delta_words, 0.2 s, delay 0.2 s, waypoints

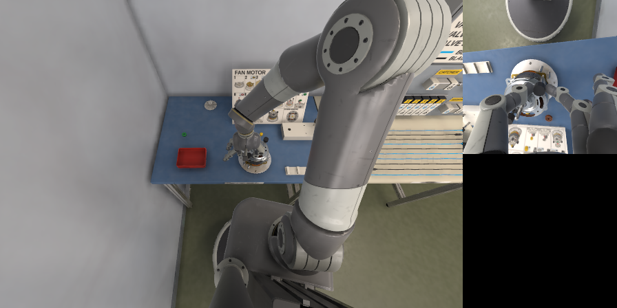R 79 736 388, 14 99 -2, -98 14 14, 21, tips 0 -24 176, 30 107 171, 0 20 178, -30 101 173. Base. Camera 873, 0 88 47, 100 0 0

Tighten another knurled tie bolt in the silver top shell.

R right 2 tipaway 5 cw 48 tipleft 8 close 15t500504499i500500500m500494498r500499501 B500500500
